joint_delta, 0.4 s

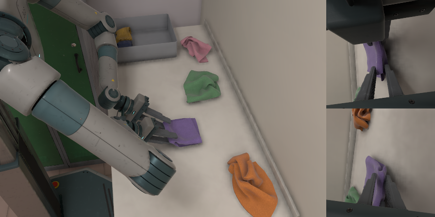R joints 48 32 -118 112 -20 -85 26, 506 -137 37, 81 3 -59, -59 0 -81, 24. L joints 42 17 -109 102 -22 -75 19, 507 -53 37, 78 -27 -56, -58 0 -81, 24. Torso joints 937. Base. Camera 258 -855 1029, 20 65 -73, 95 -30 -1

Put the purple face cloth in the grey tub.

R491525493571502463486507 L483499501563516433478510 T499 B500500500
